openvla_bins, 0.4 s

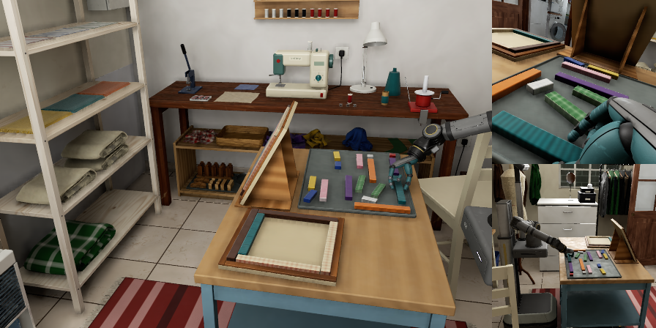R 516 76 1483, -11 99 -13, -98 -8 19, 17, tips 13 19 105, 12 60 105, 5 36 62. Base. Camera 702, -3 -91 -40

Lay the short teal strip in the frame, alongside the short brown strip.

128 128 128 128 128 128 34 128 132 128 128 124 128 128 128 128 128 128 128
